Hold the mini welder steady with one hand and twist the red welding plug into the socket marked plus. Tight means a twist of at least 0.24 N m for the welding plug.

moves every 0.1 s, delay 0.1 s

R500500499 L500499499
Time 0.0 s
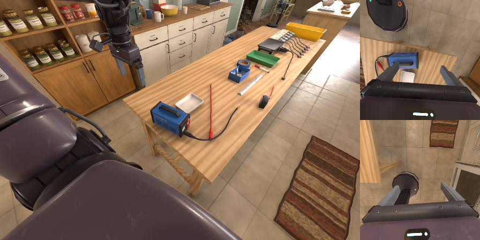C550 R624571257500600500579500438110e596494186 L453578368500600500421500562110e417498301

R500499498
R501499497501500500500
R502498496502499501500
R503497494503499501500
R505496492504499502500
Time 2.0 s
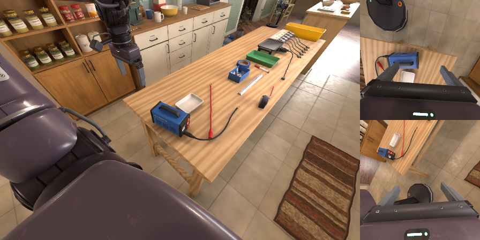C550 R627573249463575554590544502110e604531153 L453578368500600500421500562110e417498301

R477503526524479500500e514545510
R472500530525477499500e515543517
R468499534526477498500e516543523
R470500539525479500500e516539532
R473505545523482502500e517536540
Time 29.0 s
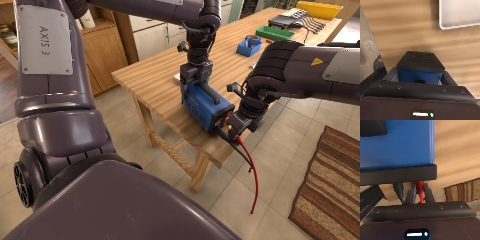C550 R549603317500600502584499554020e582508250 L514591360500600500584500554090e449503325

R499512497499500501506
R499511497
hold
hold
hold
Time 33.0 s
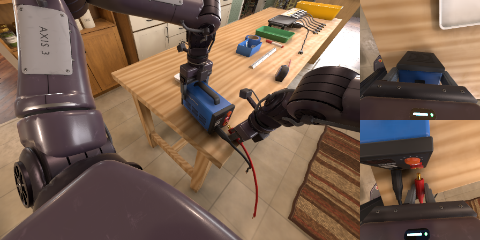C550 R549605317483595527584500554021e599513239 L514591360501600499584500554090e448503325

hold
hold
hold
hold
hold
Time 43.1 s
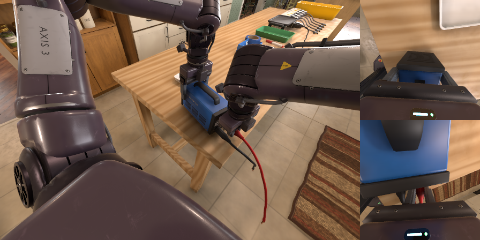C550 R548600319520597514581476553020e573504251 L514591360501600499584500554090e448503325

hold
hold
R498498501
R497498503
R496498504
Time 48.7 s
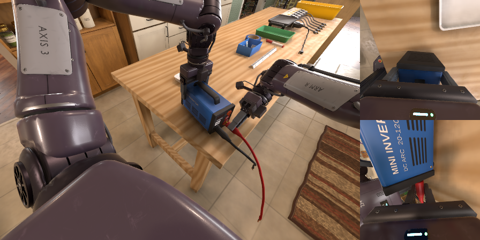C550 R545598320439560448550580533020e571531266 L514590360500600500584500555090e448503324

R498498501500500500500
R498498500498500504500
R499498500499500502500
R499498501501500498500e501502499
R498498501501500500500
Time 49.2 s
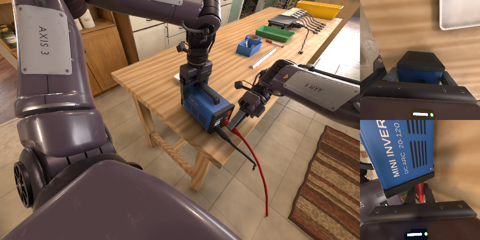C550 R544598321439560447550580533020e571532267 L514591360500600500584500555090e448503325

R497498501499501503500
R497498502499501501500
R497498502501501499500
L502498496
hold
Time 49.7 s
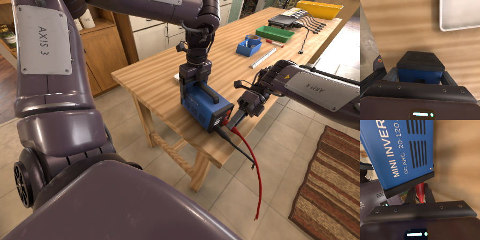C550 R544598321440560447551580533020e572532267 L513591360500600500583500555090e448503325

R497498501501501500500
hold
hold
hold
hold
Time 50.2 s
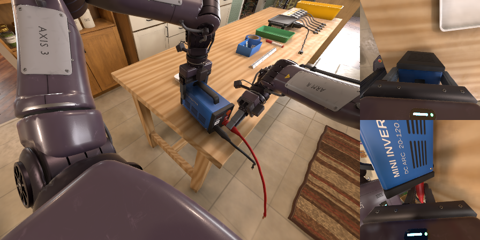C550 R544598321440560447551579533020e572532267 L513591360500600500583500555090e448503325

hold
hold
hold
hold
hold
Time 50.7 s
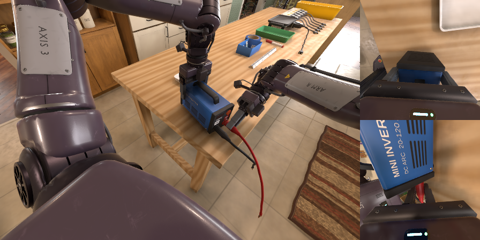C550 R544598321440560447551579533020e572532267 L513591360500600500583500555090e448503325

hold
hold
hold
hold
hold
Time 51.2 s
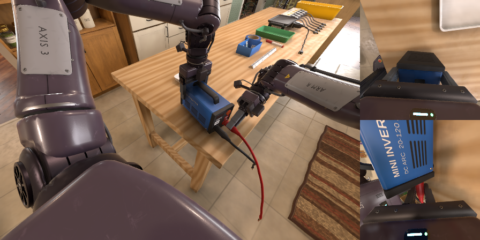C550 R544598321440560447551579533020e572532267 L513591360500600500583500555090e448503325

hold
hold
hold
hold
hold
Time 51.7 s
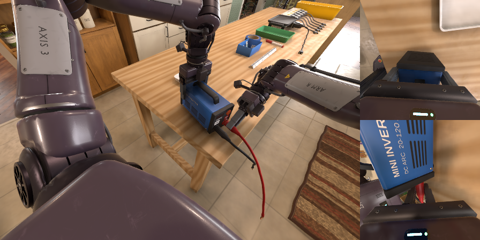C550 R544598321440560447551579533020e572532267 L513591360500600500583500555090e448503325

hold
hold
hold
R497498501501501500510
R497498501501501500508
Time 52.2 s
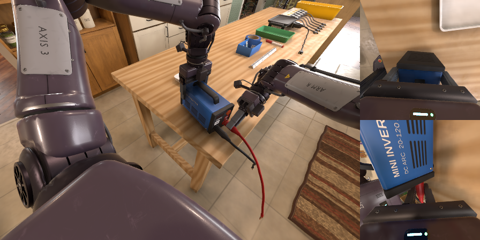C550 R544598321440561448551579533020e572532267 L513591360500600500583500555090e448503325

hold
hold
hold
hold
hold
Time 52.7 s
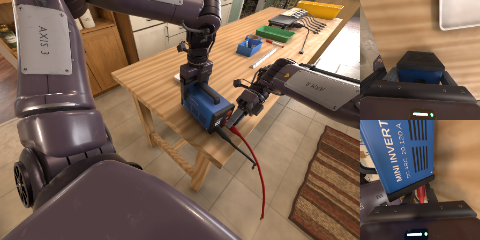C550 R543598322440561448551579533028e572532266 L514591360500600500584500555090e448503324

hold
Re494506505
hold
Re488507506
R501500497506502495500
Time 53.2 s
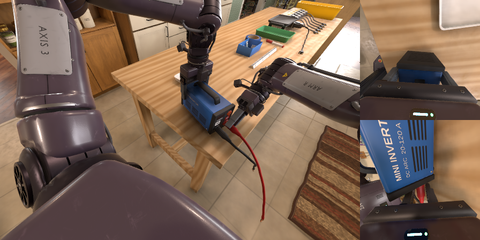C550 R543598322440561448551579533028e571532267 L514590359500600500584500555090e448503324

R501501497514505487500e512468485
R503500497519505481500
R503499498518503478500
R502500499517501477500
R501500500517500476500
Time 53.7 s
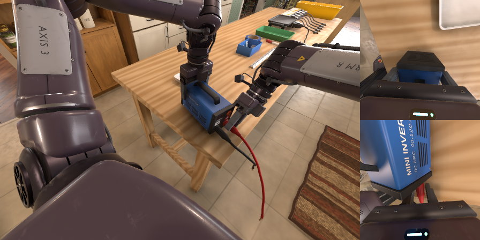C550 R544599322463590475575545549028e575513257 L514590360500600500584500555090e448503324

R502500500517500476500
R503499500517501477500
R503499500517501477500
R502499500516500477500
R502499500516499477500
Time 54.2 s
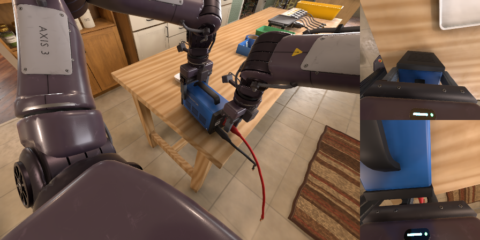C550 R545599323506600506584491554028e569501251 L514590360500600500584500555090e449503325

R502499500517499477471
R502499499512500483500
R499500498505500493500e492502504
hold
hold
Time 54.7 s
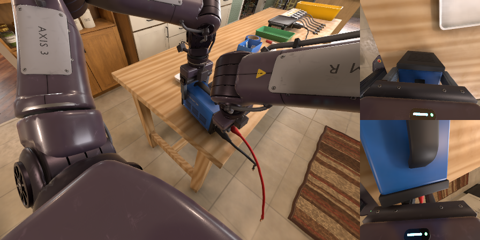C550 R546598323528593523578464550020e563498250 L514590360501600501584499555090e449503325

R501502500500500499500
R501502500499500500500
R500502500495499506500
R500503500490500514500
R499503499488500519500
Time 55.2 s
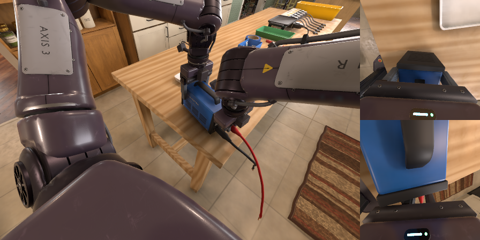C550 R546598323521596518580472553020e564499250 L514590360500600500584500555090e449503325

R499503499488500519500
R498502499488500519500
R498502499488500520500
R498502499487500520500
R498502498488500520500
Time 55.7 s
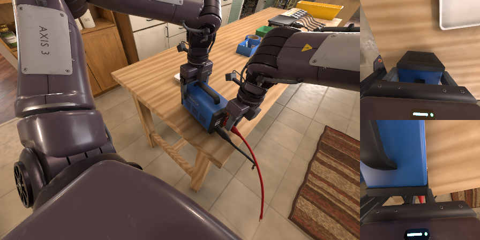C550 R545598323482598492582519554020e576508253 L514590360500600500584500555090e448503325

R497502498488500520500
R497502498488500520500
R497501498488500520500
R497501498488500520500
R497501498488500519500e497527515
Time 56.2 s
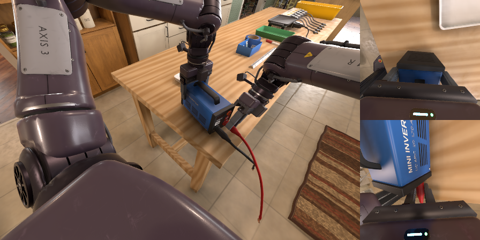C550 R544598322452583472570556545020e578517258 L514590360500600500584500554090e448503325

R497500498488500519500
R497500498491500514500
R498500498496500507500
R498501498
hold
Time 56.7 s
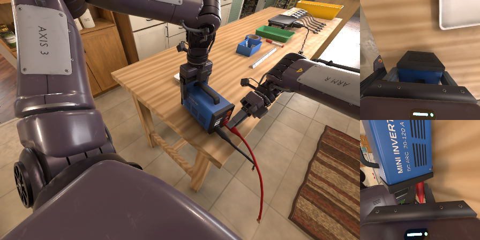C550 R544598322434564461554576535020e577528263 L514590360500600500584500554090e448503324

hold
hold
hold
R498501498500500500510
R498501498500500500508
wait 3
R499499498
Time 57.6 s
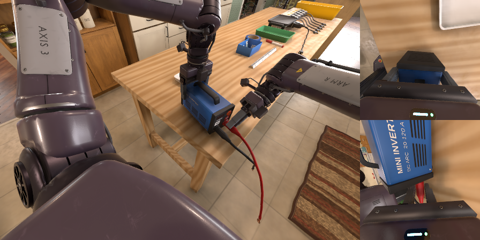C550 R543598322435565461554576535029e577528263 L514590359500600500584500554090e448503324

hold
R501500496504501494500
R500502494511501485500
R501502494514501479500 L500498498
R502501497515501476500
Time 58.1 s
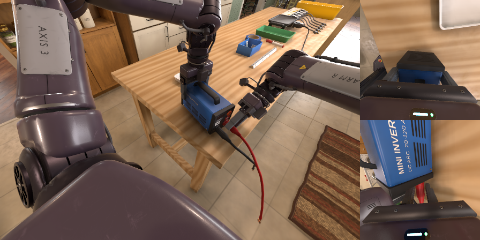C550 R543599321445577469565563542028e580520258 L514590359500600500584500554090e448503324

R502501500515500475500
R502501500515500476500
R503500500515500476500e490477490
R503500500515500476500
R502499500515500476500
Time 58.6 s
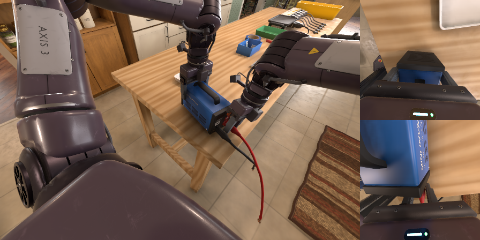C550 R545600321486599495584514553028e577507252 L514591360500600500584500555090e448503324

R503499500515500476500
R503499500515500476500e470485500
R503499500515500476471
R501500499511499483500e477498505
R498504497504499492500
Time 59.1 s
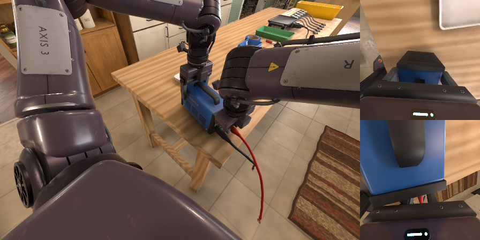C550 R547599323526594521580467549029e565500251 L514591360501600500584499554090e448503325

R499506497500499496500
R502506499 L501499499
hold
hold
R501506499498499500500
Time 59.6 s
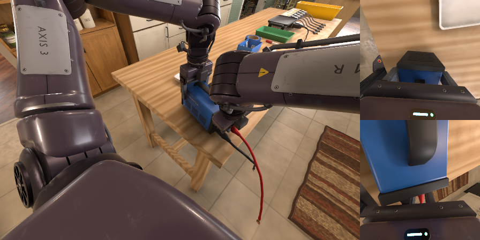C550 R546598323529593524579463548020e565500251 L514590360501600501584499554090e448503325

R501506498493499507500
R500506497489500514500
R499506497488500518500
R498506497488500518500
R498505497487500518500
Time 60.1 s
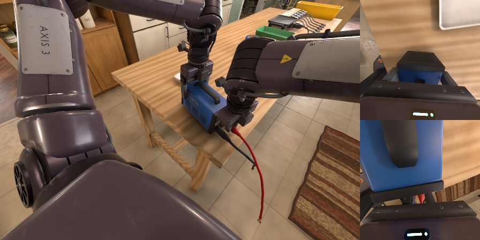C550 R546598323509599511584487553020e574504251 L514590360500600500584500554090e449503325

R497505496487500519500
R497505496488500520500
R497505496488500520500 L500499498
R496504496488500520500
R496503495488500519500
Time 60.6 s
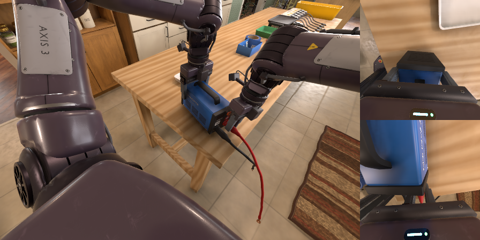C550 R545598322475596489581527552020e579513255 L514590360500600500584500554090e449503325

R496503495488501519500
R496502495488501520500
R496501496488500520500
R497500496488500519500e495523515
R497500496489500519500e497525512
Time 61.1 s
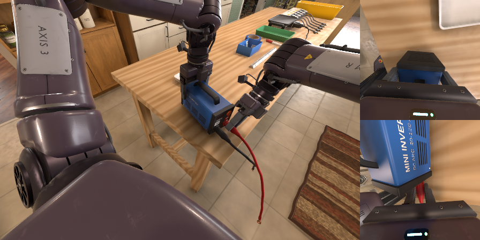C550 R544598321445578469566563542021e578523261 L514590359500600500584500554090e448503324

R498499496492500514500
R500499495496500507500
R500500495
hold
hold
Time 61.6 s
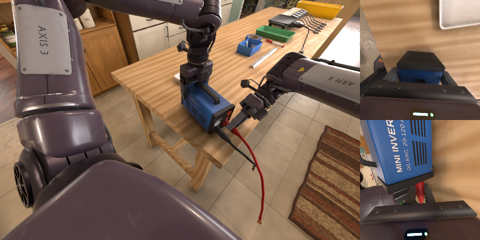C550 R543598320435566463556575536020e578527262 L514590359500600500584500554090e448503324

R500500496499500502500
hold
hold
hold
hold
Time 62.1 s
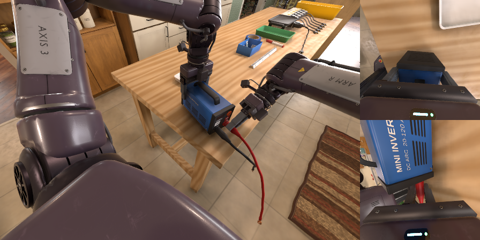C550 R543598320434566463555575535020e578527262 L514590359500600500584500554090e448503324

hold
R501500496499500502512
hold
hold
hold
R503496500
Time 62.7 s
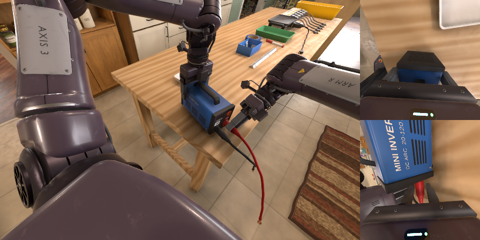C550 R543599320434565462555576535032e579527262 L514590359500600500584500554090e448503324

R508491503
R514486505501500498500e496495500
R517484505503500494500e498489498
R518484504506500491500
R516486503508500489500
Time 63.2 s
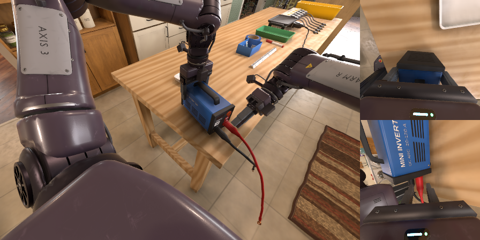C550 R550593323437569464559572537032e577522261 L514590359500600500584500554090e448503324

R513487501509500487500
R512486499509500486500
R511485498508500486538
R510485496508500486500
R508486495508500488500
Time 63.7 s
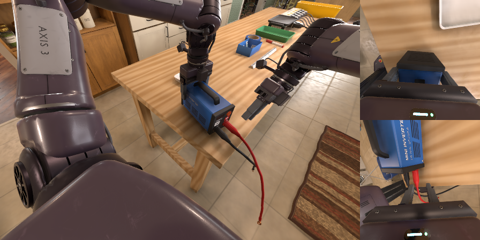C550 R557585324457587477574548547032e575508254 L514590359500600500584500554090e448503325

R506488495507500490500
R504492496504500493500
R502496497
hold
hold
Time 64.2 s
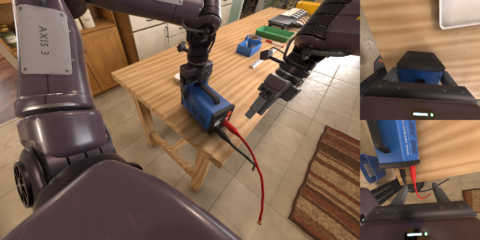C550 R559581323469594485579534550070e575503249 L514590359500600500584500554090e448503325

hold
hold
L496494501
L489490504501498500500
L479489508500495500500
L471492511499491499500
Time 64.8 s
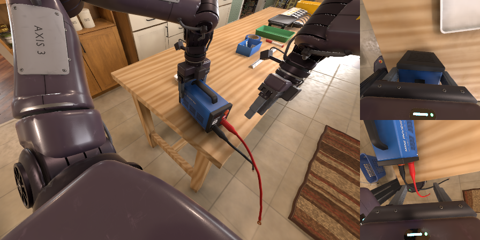C550 R559581323469594484579535550070e574503249 L510589361499600501583500556090e446503324

L466494513499488499500
L465495514499486499500
L464495515500485499500e481503496
L463495515500485499500e484500493
L463495515500485499500e487497491
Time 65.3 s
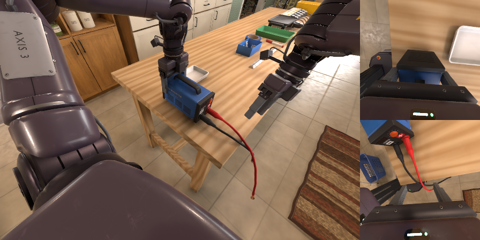C550 R559581322469594484579535550070e575503249 L490588370500600500565500576090e433505321

L464496514500486499500e489498493
L468497513501488500500e491501496
L473498511501492500500e495500497
L480500508501496500500e499497497
L486502505e502496498
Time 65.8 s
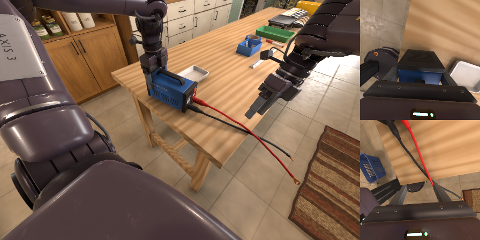C550 R559581322469594484579534550070e575503249 L474589377502600499552500586090e428504317

L491505503e503499501
L495507501
L498505500
hold
hold
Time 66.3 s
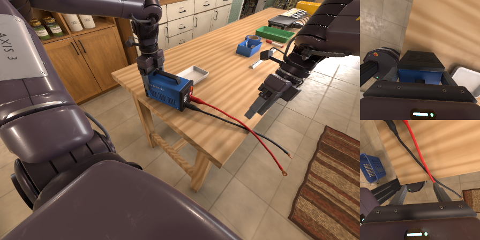C550 R559581323469594484579534550070e575503250 L472591378502600499551500586090e428504318

hold
hold
L499503499
hold
hold
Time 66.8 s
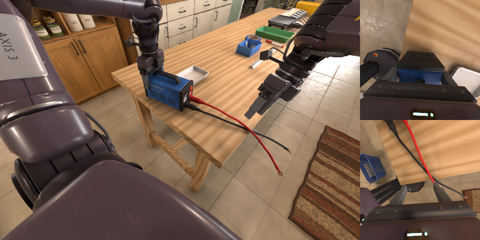C550 R559581323469594484579534550070e575503250 L472590378501600500551500586090e428504318

hold
hold
hold
hold
hold
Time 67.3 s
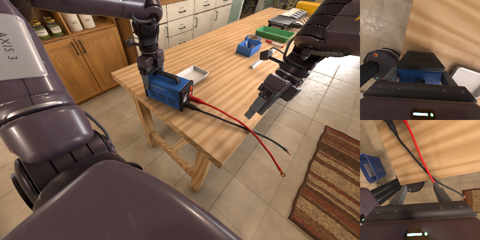C550 R559581323469594484579534550070e575503250 L472590378501600500551500586090e428504318

hold
hold
hold
hold
hold
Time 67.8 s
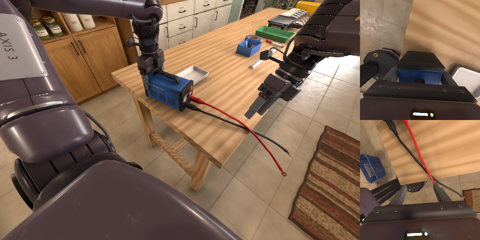C550 R559581323469594484579534550070e575503250 L472590378501600500551500586090e428504318

hold
hold
hold
hold
hold
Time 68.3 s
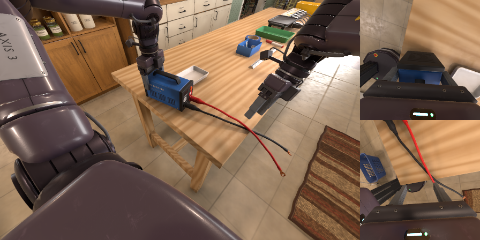C550 R559581323469594484579534550070e575503250 L472591378501600500551500586090e428504318

hold
hold
L499504499501499500520
hold
hold
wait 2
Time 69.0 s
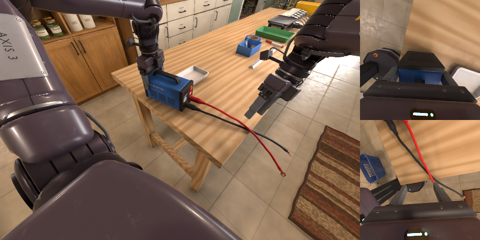C550 R559581323469594484579534550070e575503250 L471591378501600500551500586105e427505318

hold
R501499497501500500500 L501496497
L501488498
L500477498
L500466498
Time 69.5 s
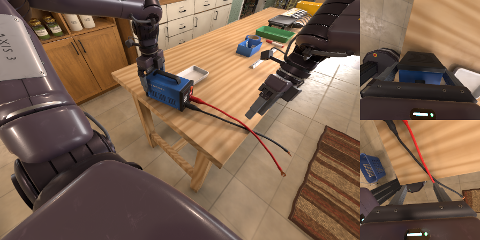C550 R559581322469594485579534550070e576503249 L472588378501600501550499586110e428503316

L500459498
L501455498
L501457498
L500465499
L500475499e518487493
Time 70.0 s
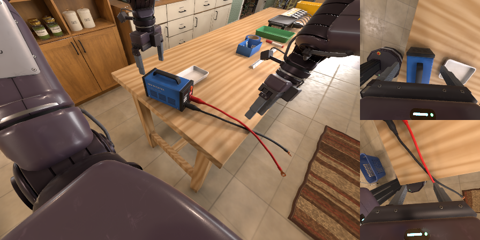C550 R559581323469594485579534550070e575503249 L472566378501600501550499586110e435494310

L500487498
L500495498
hold
hold
hold
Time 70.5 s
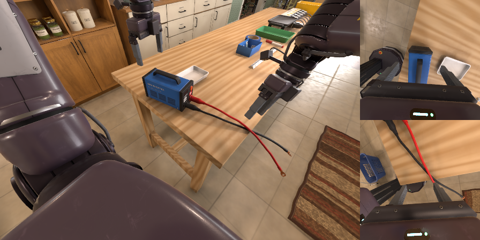C550 R559581323469594485579534550070e575503249 L472562378501600501550499586110e437492308

hold
hold
hold
hold
hold
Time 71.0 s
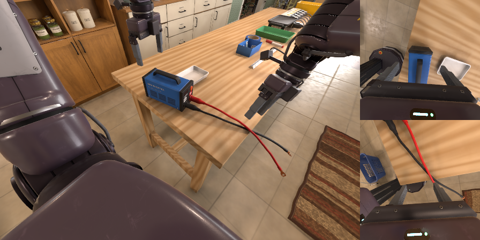C550 R559581323469594485579534550070e575503249 L472562378501600501550499586110e437492308

hold
L500499498
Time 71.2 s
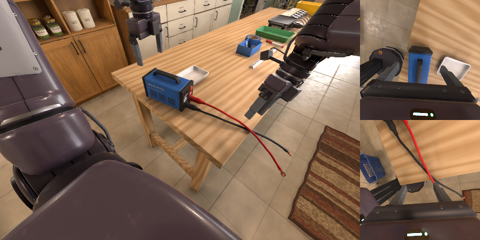C550 R559581323469594485579534550070e575503249 L472562378501600501550499586110e437492308

done
